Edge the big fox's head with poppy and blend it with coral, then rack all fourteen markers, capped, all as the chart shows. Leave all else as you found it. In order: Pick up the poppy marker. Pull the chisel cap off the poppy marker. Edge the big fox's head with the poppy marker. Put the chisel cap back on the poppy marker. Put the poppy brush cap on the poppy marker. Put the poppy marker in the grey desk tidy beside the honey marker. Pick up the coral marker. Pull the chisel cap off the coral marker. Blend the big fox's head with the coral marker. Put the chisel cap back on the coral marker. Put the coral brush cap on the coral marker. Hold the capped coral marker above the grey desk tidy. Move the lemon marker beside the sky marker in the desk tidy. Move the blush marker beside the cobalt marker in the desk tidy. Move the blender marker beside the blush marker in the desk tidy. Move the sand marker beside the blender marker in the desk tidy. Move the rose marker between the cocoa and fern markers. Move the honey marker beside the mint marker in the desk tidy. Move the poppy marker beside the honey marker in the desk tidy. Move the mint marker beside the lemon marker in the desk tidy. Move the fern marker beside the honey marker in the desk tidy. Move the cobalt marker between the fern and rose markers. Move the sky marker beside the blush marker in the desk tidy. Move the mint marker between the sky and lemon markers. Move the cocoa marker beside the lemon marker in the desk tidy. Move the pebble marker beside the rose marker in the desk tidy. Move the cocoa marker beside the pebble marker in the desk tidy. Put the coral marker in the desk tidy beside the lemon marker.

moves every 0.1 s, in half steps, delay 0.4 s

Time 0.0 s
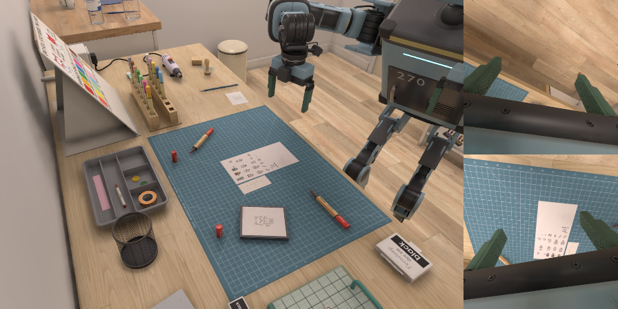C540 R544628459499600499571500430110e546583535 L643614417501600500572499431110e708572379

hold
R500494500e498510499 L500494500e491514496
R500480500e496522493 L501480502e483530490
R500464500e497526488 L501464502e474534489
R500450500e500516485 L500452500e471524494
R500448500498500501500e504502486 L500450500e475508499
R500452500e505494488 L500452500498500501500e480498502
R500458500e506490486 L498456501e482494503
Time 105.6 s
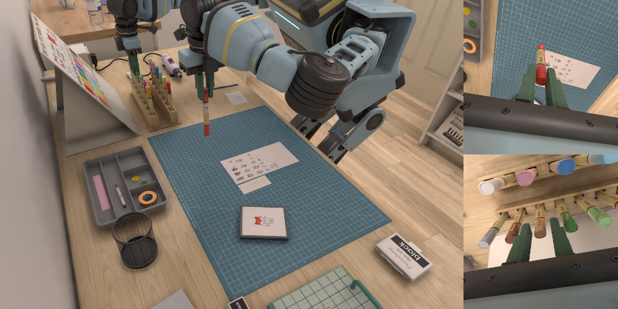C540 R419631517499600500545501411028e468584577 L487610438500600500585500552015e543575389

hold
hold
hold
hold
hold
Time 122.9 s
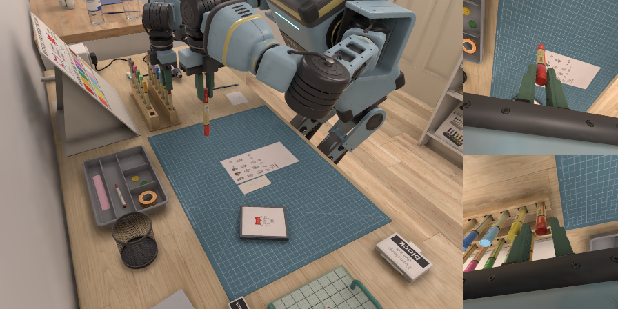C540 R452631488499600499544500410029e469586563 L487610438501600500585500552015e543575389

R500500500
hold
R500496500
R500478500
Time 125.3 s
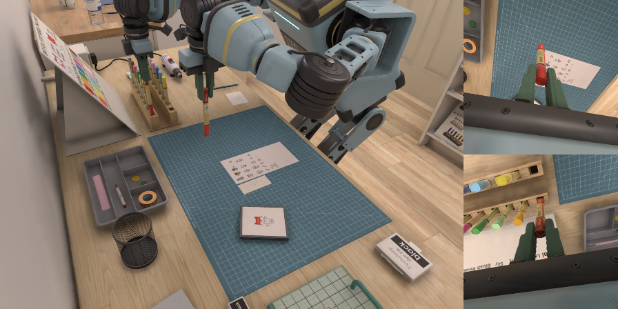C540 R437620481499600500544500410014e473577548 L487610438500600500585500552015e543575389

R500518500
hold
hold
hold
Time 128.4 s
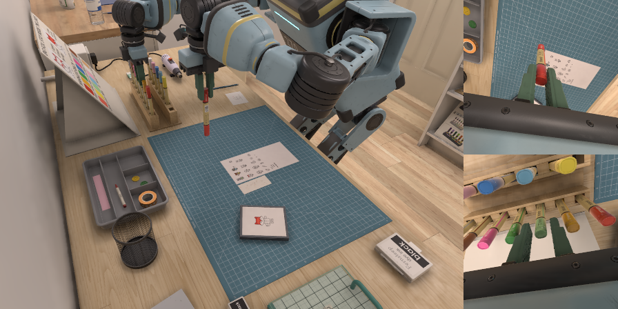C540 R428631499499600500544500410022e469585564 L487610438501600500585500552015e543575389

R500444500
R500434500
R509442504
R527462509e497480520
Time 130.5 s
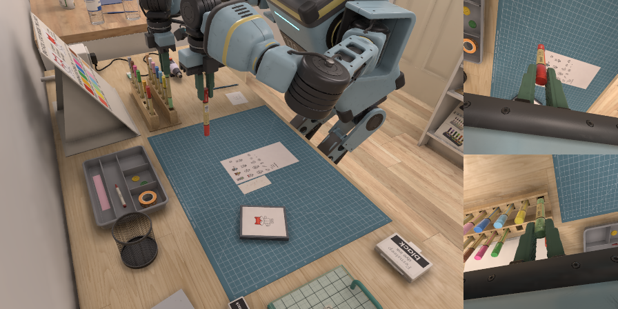C540 R452617488499600499544500410014e469580562 L487610438501600500585500552015e543576389

R500558500
R500552500e500520508
R500536500
R500516500
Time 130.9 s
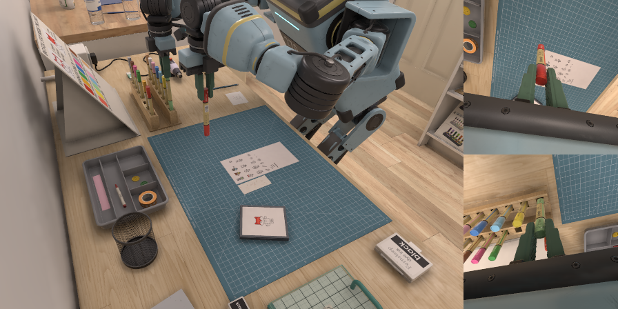C540 R452621488499600499544500410014e469581562 L487610438500600500585500552015e543576389

hold
hold
R500500500500500500514
hold
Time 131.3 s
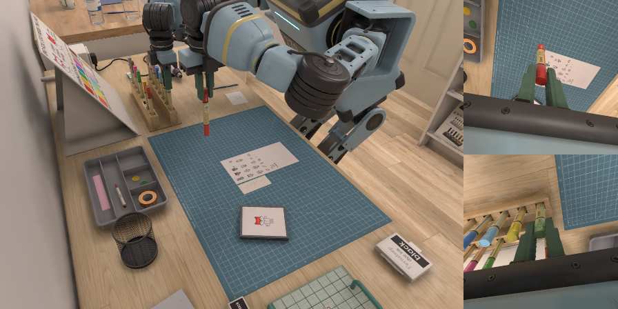C540 R452631488499600499544500410014e469586563 L487610438500600500585500552015e543575389

hold
hold
R500496500
R500470500
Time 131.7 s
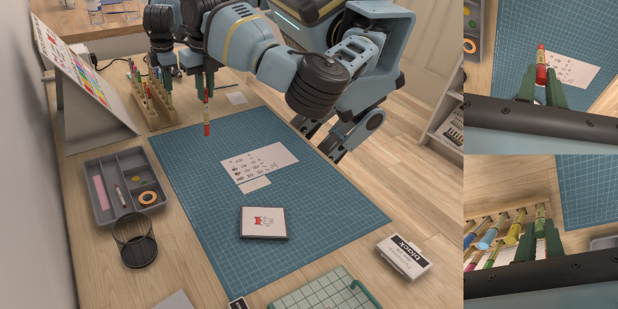C540 R452632488499600499544500410021e469586563 L487610438501600500585500552015e543575389

R496446501
R484448511
R467468524
R439484542
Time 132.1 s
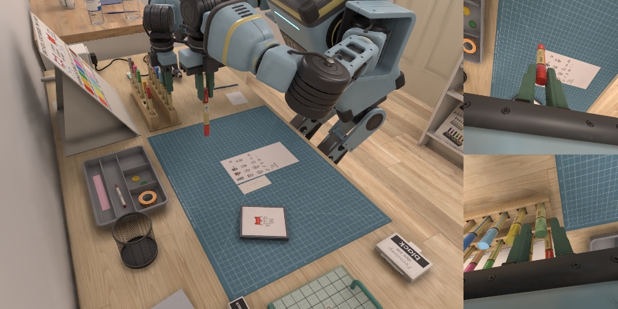C540 R452631488499600499544500410028e469586563 L487610438501600500585500552015e543575389

R418496557
R407500566
R412500563
R431506549
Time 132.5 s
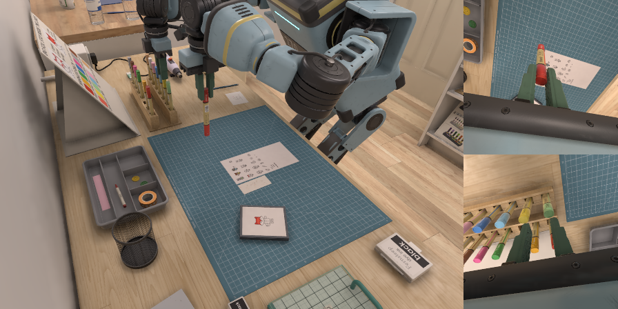C540 R447621491499600499544500410028e469582564 L487610438500600500585500552015e543575389

R453516532e497498505
R478534517e497508503
R493546506e500520506
R500542500e498520501
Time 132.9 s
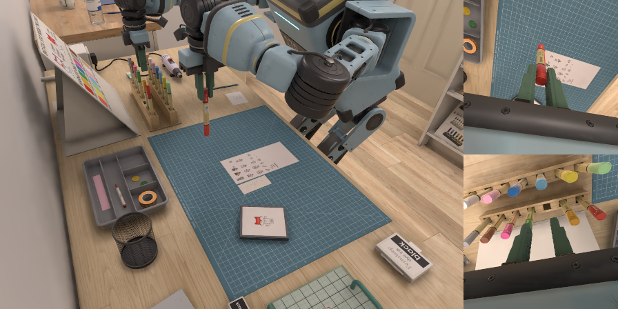C540 R428621505499600499544500410028e468581569 L487610438500600500585500552015e543575389

R500526500
R502514499
hold
R500500500
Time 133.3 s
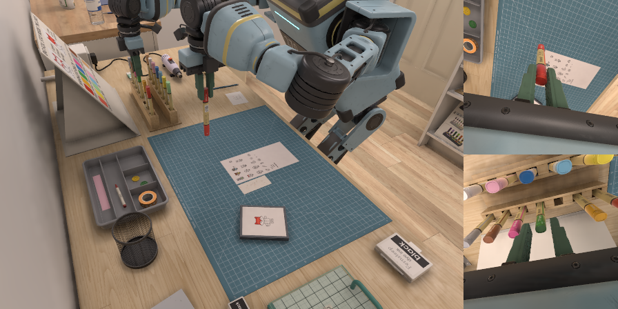C540 R424629508499600500544500410028e468583571 L487610438500600500585500552015e543575389

hold
R500500500500500500471
hold
R500500500
hold
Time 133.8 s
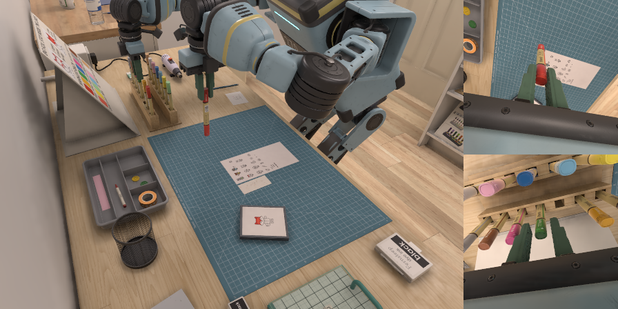C540 R424631508499600500544500410028e468585571 L487610438500600500585500552015e543575389

R500496500
R500476500
R500454500
R499438498
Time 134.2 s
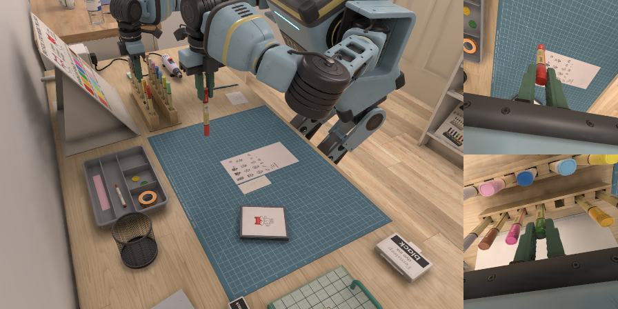C540 R424631508499600500544500410015e468585571 L487610438501600500585500552015e543575389

R501436496
R510454483
R518478468
R522496460
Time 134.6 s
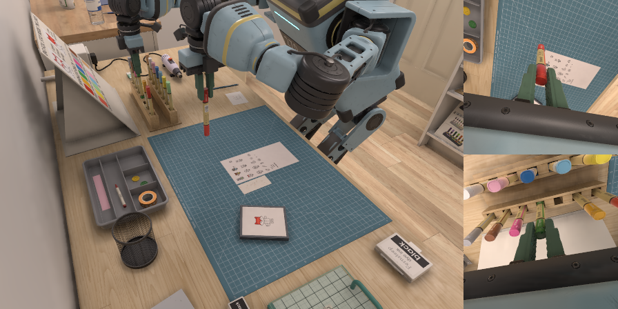C540 R424625508499600499544500410014e468583571 L487610438501600500585500552015e543575389

R521504463
R512504478
R504502493
hold
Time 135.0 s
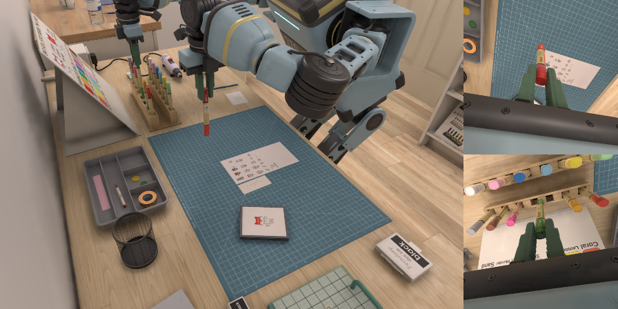C540 R426617503499600500544500410014e468578567 L487610438501600500585500552015e543575389

hold
R499504498
R499508498
R500514500e499498504
R500522500e500504508
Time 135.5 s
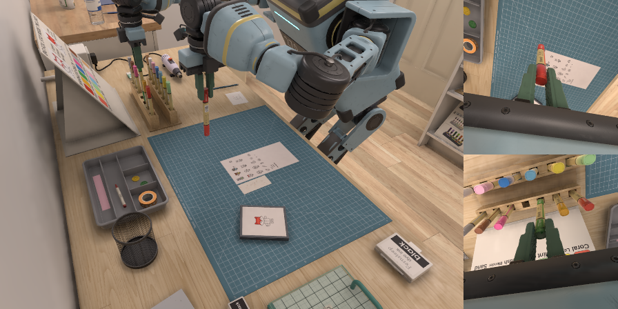C540 R429617499499600499544500410014e469578564 L487610438501600500585500552015e543575389

R500542500
R500558500
R500554500
R500534500499500502500
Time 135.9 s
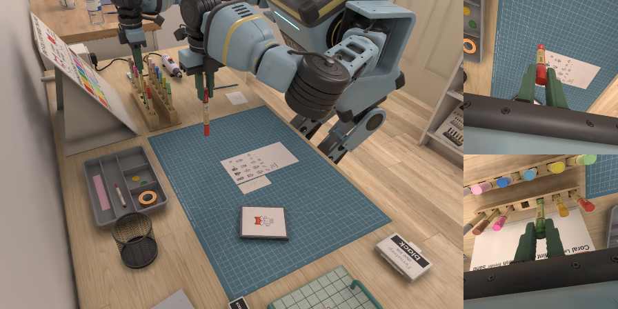C540 R429619499499600500544500410014e469578564 L487610438500600500585500552015e543576389

R500516500
R501506502500500500500
hold
hold
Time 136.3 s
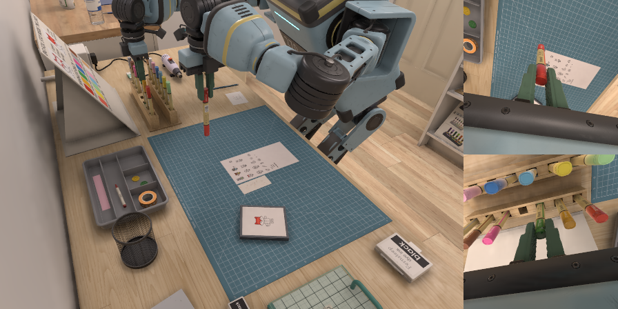C540 R429629499499600500544500410014e469584565 L487610438501600500585500552015e543576389

R500500500500500500514
hold
hold
hold
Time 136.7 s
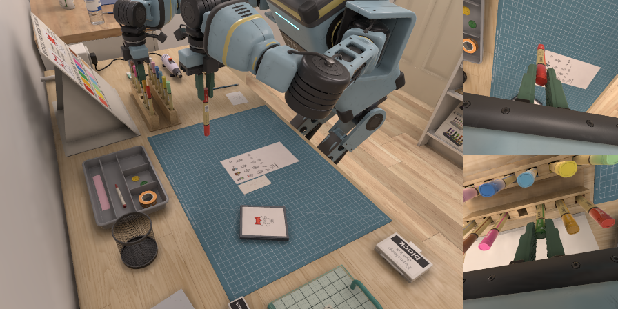C540 R429631499498600499544500410014e469585565 L487610438500600500585500552015e543575389

R500494500
R500470500
R502446501
R510450512
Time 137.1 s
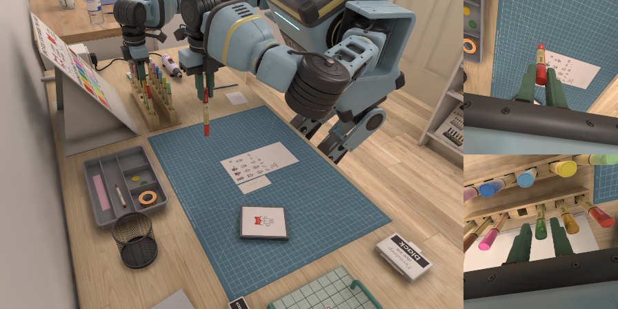C540 R429631499498600499544500410028e469585565 L487610438501600500585500552015e543575389

R519466530
R531486556
R541496571501500498500e498506586
R537508564e501508575
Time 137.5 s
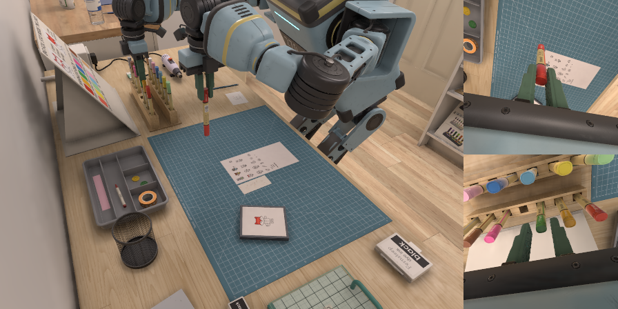C540 R429625499498600499544500410028e469582565 L487610438501600500585500552015e543575389

R527518542e502510549
R514538519e501518527
R504546505
R501540502
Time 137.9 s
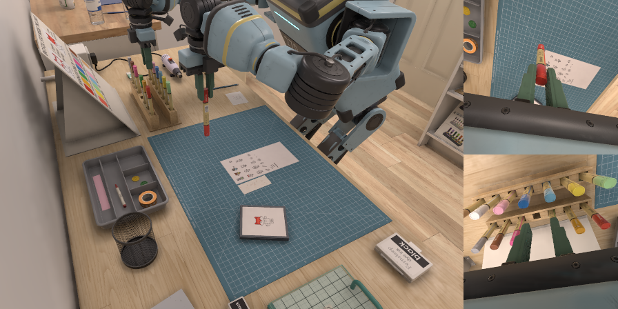C540 R435621510498600499544500410028e468582578 L487610438501600500585500552015e543575389

R500526500
hold
R500504500
hold
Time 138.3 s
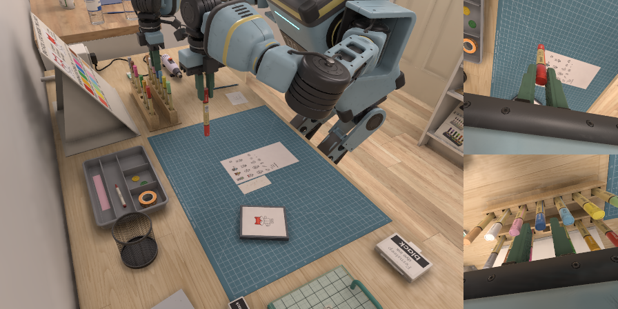C540 R439628515499600500544500410028e468585586 L487610438501600500585500552015e543575389

R500500500
R500500500500500500471
hold
hold
hold
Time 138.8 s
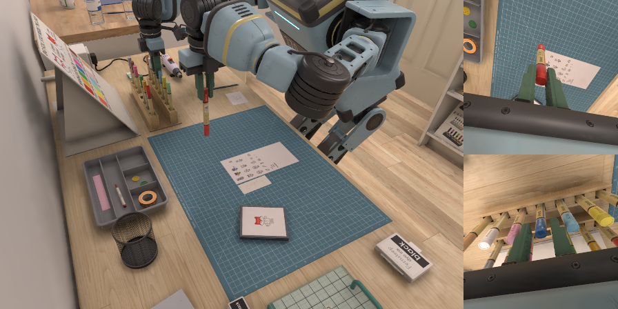C540 R439631515499600500544500410028e468587586 L487610438500600500585500552015e543575389

R500496500
R500478500
R500454500
R500438500
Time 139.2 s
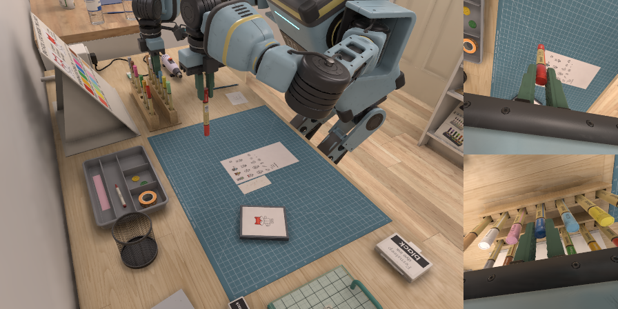C540 R439631515499600500544500410015e468587586 L487610438501600500585500552015e543575389

R498436499
R488454493
R473476487
R451494474
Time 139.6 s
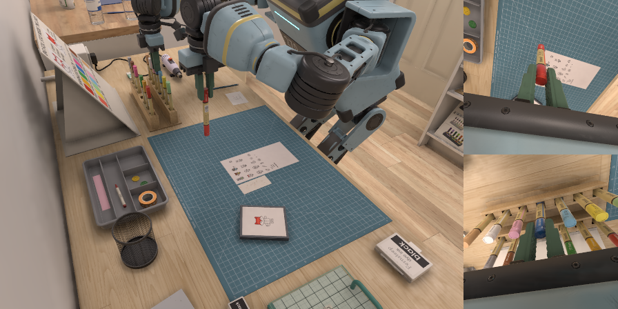C540 R439626515499600499544500410014e468585585 L487610438501600500585500552015e543575389

R437504468
R446506472
R461506480
R481502491
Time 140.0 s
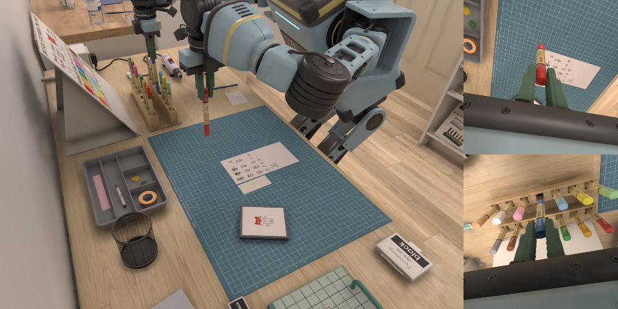C540 R436617514499600500544500410014e468580582 L487610438500600500585500552015e543575389

hold
R498500501
hold
hold
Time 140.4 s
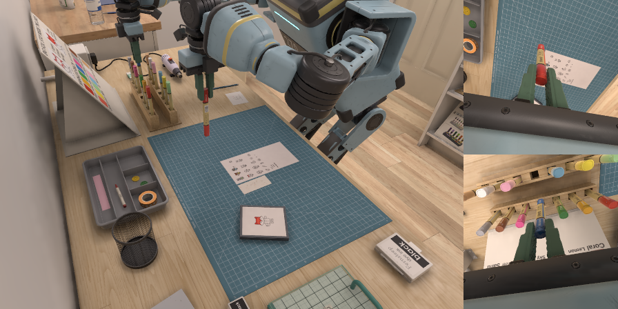C540 R425617508499600500544500410014e468578570 L487610438501600500585500552015e543575389

hold
R502504499
R500508500501500502500
R500514500
R500522500e499504504
